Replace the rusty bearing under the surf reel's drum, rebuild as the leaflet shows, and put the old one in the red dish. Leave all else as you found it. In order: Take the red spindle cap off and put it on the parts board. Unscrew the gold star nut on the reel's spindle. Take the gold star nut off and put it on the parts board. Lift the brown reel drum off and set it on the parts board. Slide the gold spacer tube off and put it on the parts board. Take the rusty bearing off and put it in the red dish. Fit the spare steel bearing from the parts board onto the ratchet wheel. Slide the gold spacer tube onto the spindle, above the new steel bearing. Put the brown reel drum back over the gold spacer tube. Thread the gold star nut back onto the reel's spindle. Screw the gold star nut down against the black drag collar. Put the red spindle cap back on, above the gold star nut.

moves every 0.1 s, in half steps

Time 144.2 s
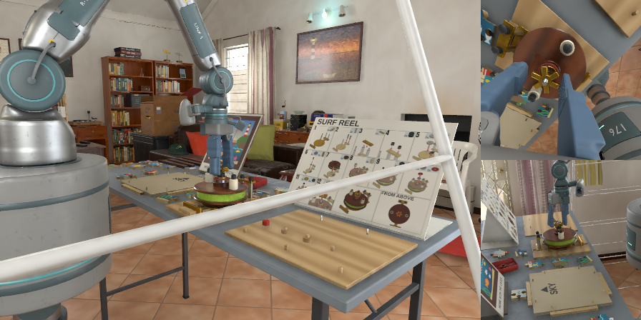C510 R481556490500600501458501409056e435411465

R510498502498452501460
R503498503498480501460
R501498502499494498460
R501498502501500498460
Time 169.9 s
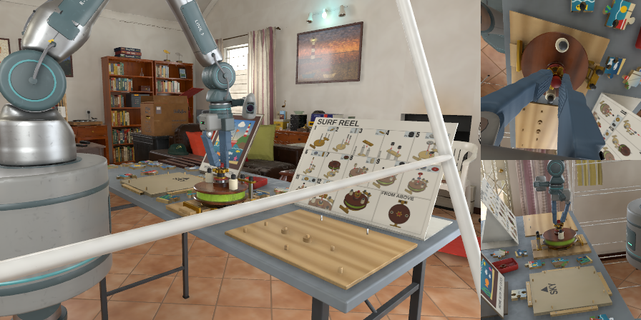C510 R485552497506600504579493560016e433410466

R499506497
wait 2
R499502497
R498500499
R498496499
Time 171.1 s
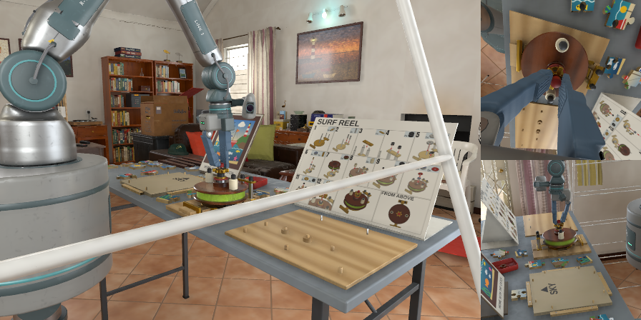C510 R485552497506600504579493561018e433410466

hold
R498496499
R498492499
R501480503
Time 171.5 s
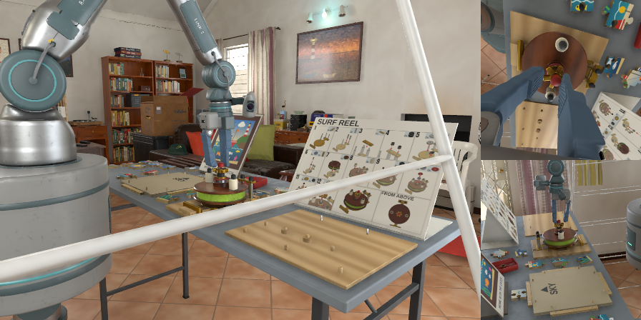C510 R486551497506600504579493561030e433410466

R500458500
R495434496
R484416486
R469410473
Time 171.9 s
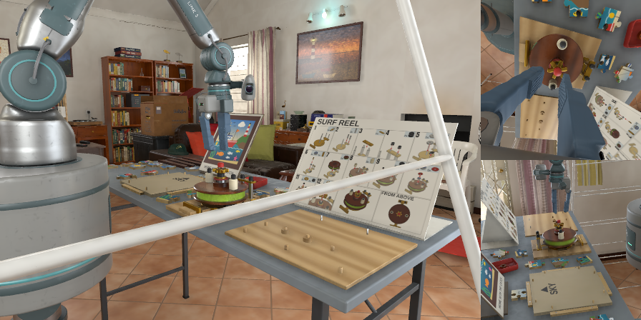C510 R484537495506600504579493560030e425404461

R460418466
R462434467
R471452477
R482468484
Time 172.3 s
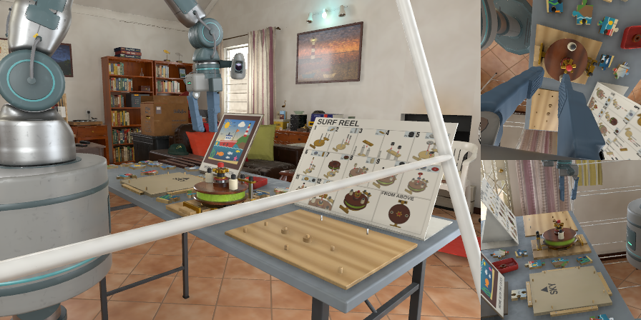C510 R477524490506600504579492560030e412398453

R490482491
R493492494
hold
hold
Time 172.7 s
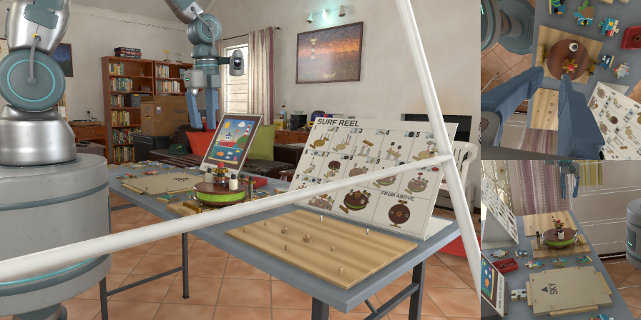C510 R476523489506600504579493560030e409397451

hold
hold
hold
hold
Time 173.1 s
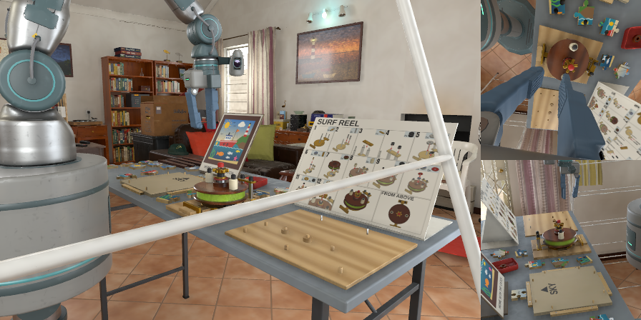C510 R476523489506600504579493560030e409397451

hold
hold
hold
hold
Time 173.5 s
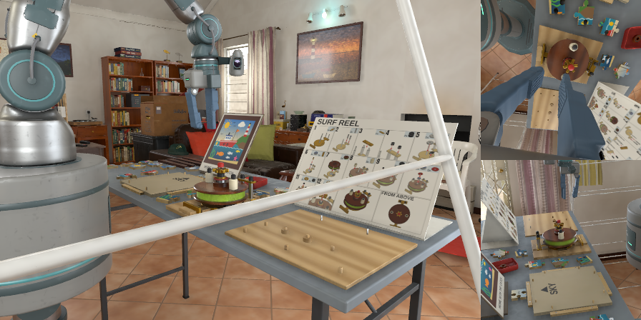C510 R476523489506600504579493560030e409397451

done
